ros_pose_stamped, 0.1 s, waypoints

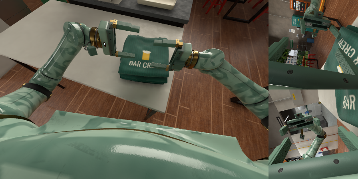R 442 -36 202, 7 100 -6, 1 -6 -100, 110. L 450 53 239, 7 -99 -13, 0 13 -99, 110. Base. Head 8 66. Camera 151 8 486, 40 6 -91, 14 -99 0
right_pose: {position: {x: 0.4423, y: -0.0362, z: 0.2019}, orientation: {x: -0.729, y: 0.023, z: -0.029, w: 0.683}}
right_gripper: {position: 0.1100}
left_pose: {position: {x: 0.4504, y: 0.0529, z: 0.2388}, orientation: {x: -0.020, y: 0.751, z: -0.660, w: 0.026}}
left_gripper: {position: 0.1100}
base: {forward: 0.0000, left: 0.0000, turn_left: 0.000}
head: {pan: 0.141, tilt: 1.150}

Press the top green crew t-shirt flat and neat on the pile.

right_pose: {position: {x: 0.4354, y: -0.0232, z: 0.1945}, orientation: {x: -0.732, y: 0.006, z: -0.015, w: 0.681}}
left_pose: {position: {x: 0.4378, y: 0.0410, z: 0.2139}, orientation: {x: -0.012, y: 0.739, z: -0.673, w: 0.016}}
head: {pan: 0.145, tilt: 1.150}
